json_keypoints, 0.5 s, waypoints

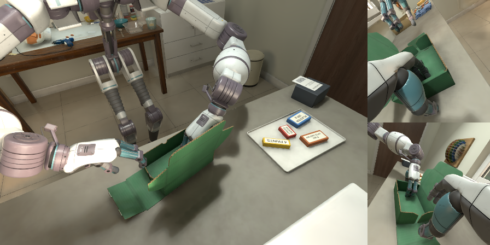R 699 -257 915, 6 40 -91, 46 80 38, 74, tips 21 11 153, 30 105 155, 6 105 154. L 705 10 802, 1 -1 -100, -10 99 -2, 71, tips 21 -12 153, 30 -103 154, 6 -103 154. Base. Camera 1101 -300 1420, -61 39 -69, 58 82 -5
{"right": {"points": [692.1, -305.0, 1024.4, 677.2, -294.3, 896.8, 720.8, -219.0, 932.7], "thumb": [21.5, 10.5, 153.2], "index": [29.5, 104.6, 154.5], "middle": [5.7, 105.5, 154.3]}, "left": {"points": [703.5, 11.5, 921.7, 700.1, 55.0, 801.0, 709.1, -35.3, 802.4], "thumb": [21.0, -11.8, 152.8], "index": [30.3, -103.1, 153.9], "middle": [5.8, -102.8, 153.8]}, "base": [0.0, 0.0, 0.000]}

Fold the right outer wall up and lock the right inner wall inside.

{"right": {"points": [720.5, -357.6, 993.8, 719.1, -339.2, 866.1, 731.2, -257.7, 912.8], "thumb": [21.4, 10.4, 153.2], "index": [29.5, 104.8, 154.6], "middle": [5.9, 105.7, 154.6]}, "left": {"points": [704.0, 10.8, 913.6, 699.9, 57.0, 793.6, 709.1, -35.4, 793.6], "thumb": [21.1, -12.2, 152.7], "index": [29.3, -104.6, 155.0], "middle": [5.8, -105.0, 154.8]}, "base": [0.1, 0.1, 0.000]}
